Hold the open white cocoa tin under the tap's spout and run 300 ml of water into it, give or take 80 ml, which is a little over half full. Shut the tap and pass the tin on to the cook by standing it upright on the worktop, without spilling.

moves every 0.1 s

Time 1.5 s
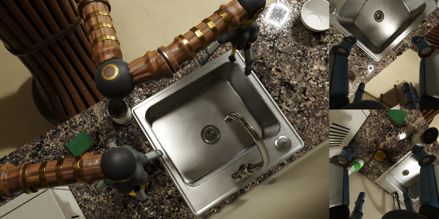C575 R476771271500600500585500553196t500390679i609500679m500609679r391500679e372715268 L559775379500600500415500447196t500610679i610500679m500390679r390500679e468717330

R499499501 L499499501i499500500m500501500r501500500
R503500501t500506500i494500500m500494500r506500500 L491500497499501501500t500494500i494500500m500506500r506500500
R509502501t500512500i489500500m500489500r511500500 L479503492497502502500t500488500i488500500m500512500r512500500
R514504501t500511500i489500500m500489500r511500500 L472504489494504505500t500489500i489500500m500512500r512500500e487492498
R517505501t500509500i489500500m500489500r511500500 L472503489491507508500t500491500i489500500m500511500r511500500e492469503
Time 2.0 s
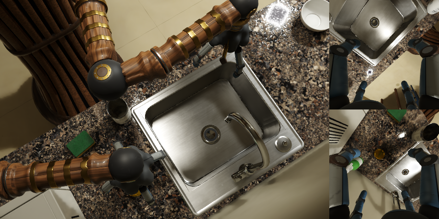C575 R480772271500600500585500553179t500401679i599500679m500599679r401500679e376716270 L551777376496600495413494450178t500599679i599500679m500401679r401500679e464716329

R521506502499499497500t500506500i489500500m500489500r511500500 L473503489489508510500t500494500i496500500m500504500r504500500e500460508
R524506503499498493500t500505500i489500500m500489500r511500500 L473504490488508511500t500495500i496500500m500504500r504500500e505470508
R527507502499498491500t500505500i489500500m500489500r511500500 L472504489488508511500t500495500i496500500m500504500r504500500
R529508501498497490500t500507500i489500500m500489500r511500500 L472504488488509511500t500500499
R529509501498497490500t500508500i489500500m500489500r511500500 L472504489488509511500t500499500i497500500
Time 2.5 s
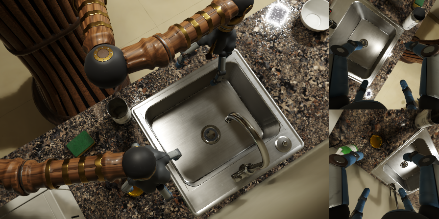C575 R496777271512599499582490556150t500412679i581500679m500581679r419500679e383720272 L534780368473593474410466471163t500591679i591500679m500409679r409500679e465700332

R529508501498497490500t500508500i489500500m500489500r511500500e511509504 L472504489488508511500i495500500m500505500r505500500
R530507501498497490500t500508500i489500500m500489500r511500500 L472505489488508512500t500488501i480500501m500520501r520500501e512491506
R530507502499497489500t500509500i489500500m500489500r511500500 L473504489488509512500t500498500i496500500m500504500r504500500e513486508
R530508502499497489500t500509500i488500500m500488500r512500500 L473504489488509511500i505500500m500495500r495500500e514478512
R529509501498497490500t500509500i488500500m500488500r512500500 L472505488488509511500t500505499i511500499m500489499r489500499e514482511
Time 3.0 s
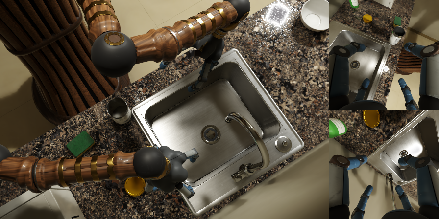C575 R514782272529596498576478561120t500425679i565500679m500565679r435500679e388725275 L519782360450577461417444496155t500588679i586500680m500414680r414500680e470692337

R529508501498497490500t500509500i488500500m500488500r512500500 L472505488488508511500e513494507
R528509501499497489500t500511500i487500500m500487500r513500500 L473505488488508511500
R527508501499498490500t500512500i487500500m500487500r513500500 L472505488488509511500
R526507501499498491500t500512500i487500500m500487500r513500500 L472505488488509510500e512503503
R524506501498498491500t500513500i487500500m500487500r513500500 L472506489488508510500e517494509
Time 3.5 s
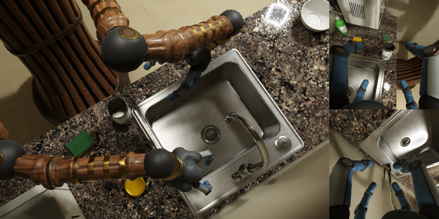C575 R530787272544590499568467566084t500443679i546500679m500546679r454500679e394733278 L503785353429555456431431524159t500589679i590500679m500410679r410500679e476690340

R522505502498498491500t500513499i487500499m500487499r513500499 L472505488488508511500e516497507
R521505502499498492500t500513499i487500499m500487499r513500499 L472505488488509511500e513508502
R519505500499498492500t500513500i487500500m500487500r513500500 L471506488489509510500e510511500
R517505500499498493500t500512500i494500500m500494500r506500500 L471507487489508510500e513508503
R516504501499498493500t500511500i495500500m500495500r505500500 L471507487488508510500e517508505
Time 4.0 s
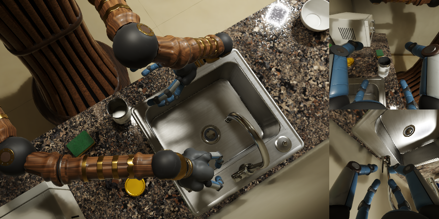C575 R543790273556583499561460569048t500463679i530500679m500530679r470500679e399738281 L487788345413529459452428550159t500589679i590500679m500410679r410500679e483691342

R515503501499499494500t500512500i497500500m500497500r503500500 L472508489489507509500e513510502
R513503501499499495500t500503498i492500497m500492497r508500497 L472509489492506507500e504512497
R511503501499499495500t500511494i479500490m500479490r521500490 L472509490496503504500e494510493
R509502501500499496500t500503500i499500500m500499500r501500500 L472508490499501501500e484510489
R506501501500499497500t500509498i492500496m500492496r508500496 L479505494e486508491
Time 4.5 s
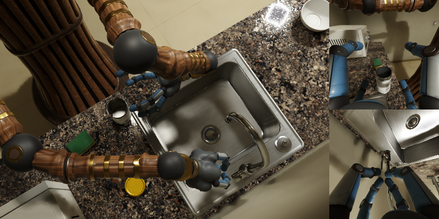C575 R550792273562579500556456570021t500475675i516500674m500516674r484500674e402742284 L474792340408517464463429560159t500589679i590500679m500410679r410500679e482695340

Rt500514494i484500490m500484490r516500490 Le493506495
Rt500498502i508500503m500507503r493500503
hold
L499499500
Ri507500503m500507503r493500503
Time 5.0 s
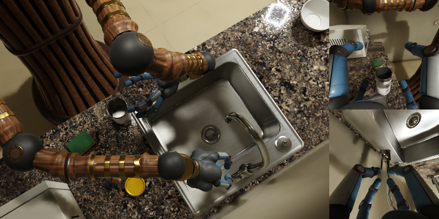C575 R551792273563578500555456571032t500474679i526500678m500525678r475500678e403742284 L472792339409517463463429560159t500589679i590500679m500410679r410500679e480696339

R497498500
R496497501 L497499500
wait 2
L498499501
hold
L498500500t500494500i498500500m500502500r502500500
